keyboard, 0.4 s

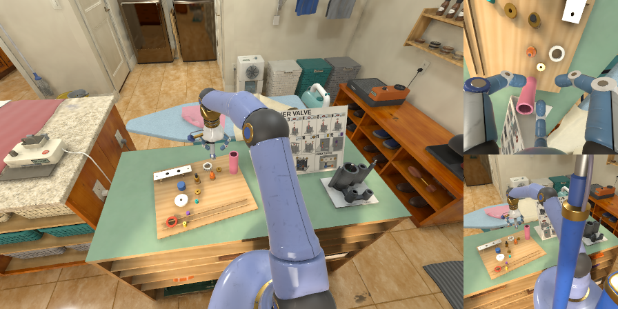R -72 609 602, 1 100 -1, 3 1 100, 50, tips 0 -33 134, 29 16 134, -29 17 134. Base. Camera 750, 0 72 69, 100 0 0

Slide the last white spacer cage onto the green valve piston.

> a37 f63 w24 e1
